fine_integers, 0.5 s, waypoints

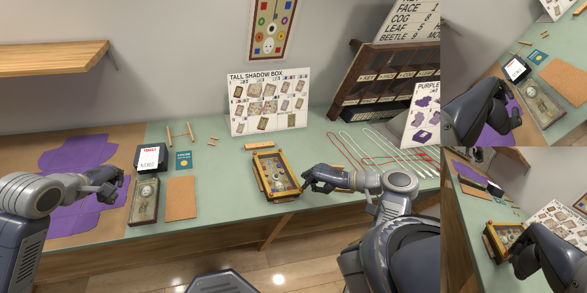R 363 -362 74, 19 29 -94, 71 62 34, 0, tips 21 44 81, 17 47 124, 7 44 75, -10 40 66, -22 39 60. L 408 250 143, 0 0 -100, -99 15 0, 9, tips 18 -30 107, 18 -64 108, 7 -44 74, -10 -40 66, -22 -39 59. Base. Camera 110 -14 618, 67 -11 -73, -17 -99 0
36328,-36223,7424,12287,27836,5406,0,2115,4385,8061,1734,4688,12422,661,4400,7462,-986,3983,6599,-2217,3905,5977,40825,24997,14330,-20490,23811,44,878,1772,-2987,10661,1822,-6372,10760,664,-4359,7363,-1023,-4023,6587,-2175,-3913,5943,0,0,0

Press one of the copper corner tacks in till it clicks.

36282,-36109,6143,12309,27894,5270,0,2141,4403,8038,1675,4764,12441,664,4400,7452,-990,3992,6642,-2195,3877,6000,40817,25033,14331,-20493,23815,37,885,1773,-3003,10659,1823,-6375,10756,665,-4362,7354,-1028,-4018,6594,-2147,-3912,5941,0,-1,0
